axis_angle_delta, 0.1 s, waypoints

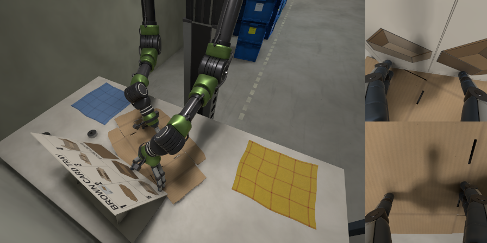R 485 60 19, 1 -1 -100, -20 -98 1, 126, tips 0 -75 145, 12 75 146, -12 74 146. L 677 191 47, 38 0 -93, 4 -100 2, 126, tips 0 75 145, 12 -75 146, -12 -74 147. Base. Camera 818 469 693, -54 -37 -76, -55 83 -2

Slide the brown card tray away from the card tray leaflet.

right position: -0.9 -0.1 -0.6; rotation: -0.57 0.67 0.49 1.0; thumb: 0.0 0.2 0.1; index: 0.0 -0.2 0.1; middle: 0.0 0.0 0.0
left position: 0.1 0.1 -0.1; rotation: -0.66 0.71 -0.23 0.1; thumb: 0.0 0.0 0.0; index: 0.0 0.1 0.0
